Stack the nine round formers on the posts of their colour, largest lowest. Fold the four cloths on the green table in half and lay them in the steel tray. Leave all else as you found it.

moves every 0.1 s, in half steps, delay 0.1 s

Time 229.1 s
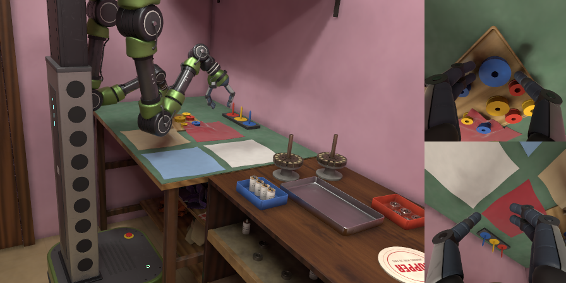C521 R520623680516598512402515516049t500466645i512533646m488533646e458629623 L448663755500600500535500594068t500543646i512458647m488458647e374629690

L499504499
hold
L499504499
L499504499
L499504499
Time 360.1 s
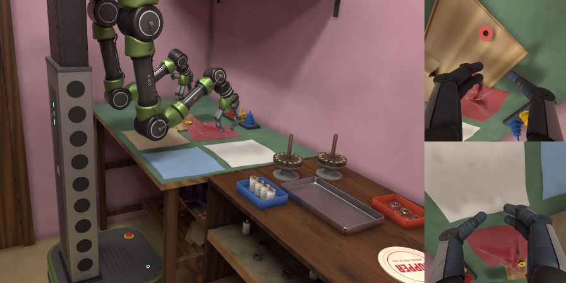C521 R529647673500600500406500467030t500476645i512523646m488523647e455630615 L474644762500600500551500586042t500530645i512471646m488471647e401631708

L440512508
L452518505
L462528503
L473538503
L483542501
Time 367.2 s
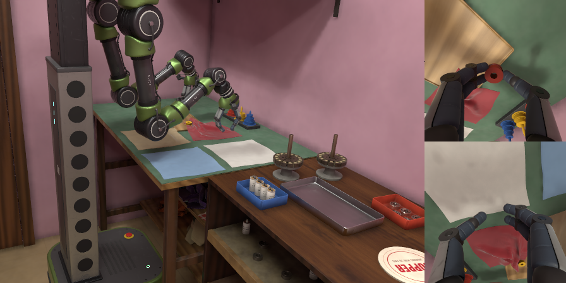C521 R529647673500600500406500467030t500476645i512523646m488523647e455630615 L484645770500600500551500586023t500520644i512480646m488480646e410628714

L589472521
L589474521
L590476519
L590478522
L592482521
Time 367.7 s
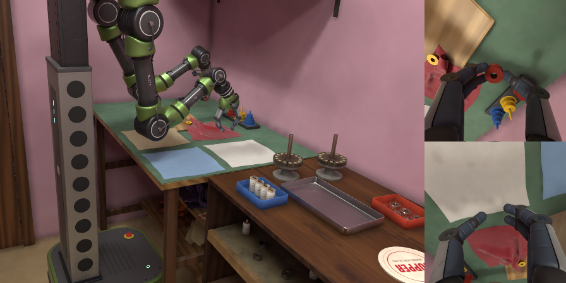C521 R529647673500600500406500467030t500476645i512523646m488523647e455630615 L504640775499600500551501586023t500520644i512480646m488480646e427622722

L592486521
L590492522
L586496521
L579498520
L569500516
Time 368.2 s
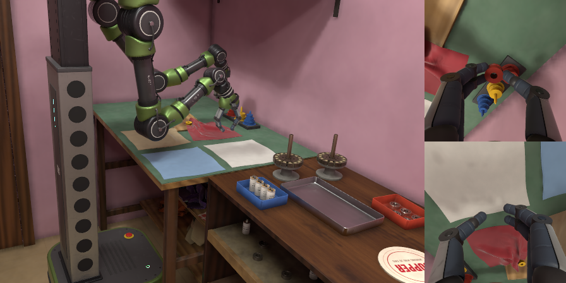C521 R529647673500600500406500467030t500476645i512523646m488523647e455630615 L524638780499600499551501586023t500520644i512480646m488480646e443611728

L560500514
L549500512
L540502509
L529508507
L519514503
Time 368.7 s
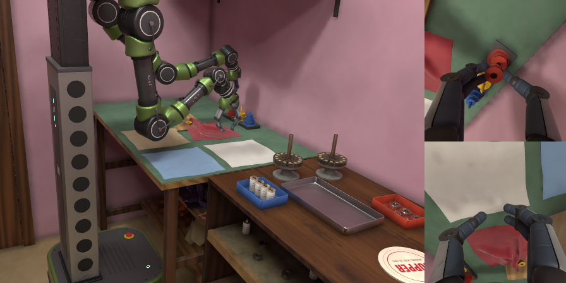C521 R529647673500600500406500467030t500476645i512523646m488523647e455630615 L537638783500600500551501586023t500520644i512480646m488480646e452602732

L510514501
L503512500
L500508500
hold
hold
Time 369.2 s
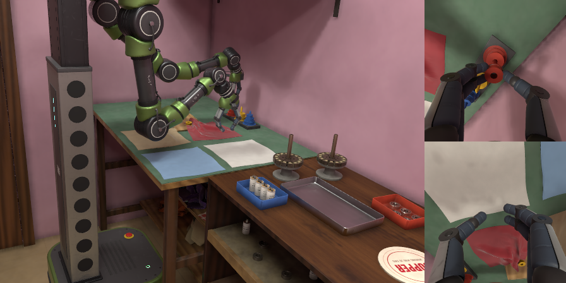C521 R529647673500600500406500467030t500476645i512523646m488523647e455630615 L540641784500600500551500586023t500520644i512480646m488480646e454600732

L499498499t500490497m500511496
hold
L499498499
L497500500
L496504502
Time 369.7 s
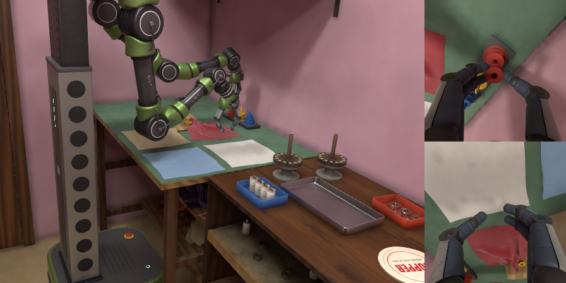C521 R529647673500600500406500467030t500476645i512523646m488523647e455630615 L540642784500600500551500586023t500520645i512481646m488480646e454600732

L496506502
L496508502
L497508500
L497510500
L499510499
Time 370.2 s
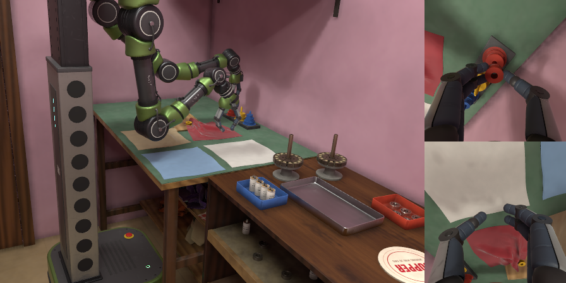C521 R529647673500600500406500467030t500476645i512523646m488523647e455630615 L540643784500600500551500586023t500520645i512481646m488480646e454601732

L499510499
L499510499
L499510499
L499510499
L499510499
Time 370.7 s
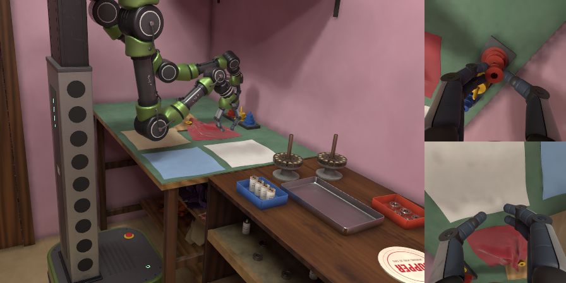C521 R529647673500600500406500467030t500476645i512523646m488523647e455630615 L540646784500600500551500586023t500520645i512481646m488480646e453601732

L497510500
L497510500
L497510500
L497510497
L499512499
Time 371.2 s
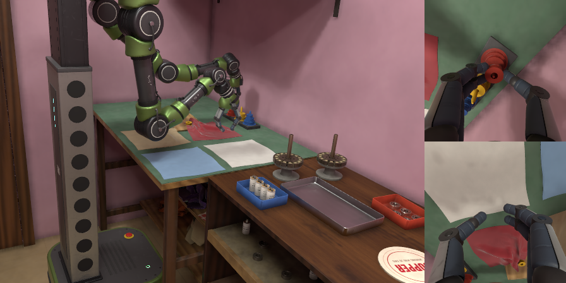C521 R529647673500600500406500467030t500476645i512523646m488523647e455630615 L540648784500600500551500586023t500520645i512481646m488480646e453601732

L499512499
L499512499
L499510499
L499508499
L499504499
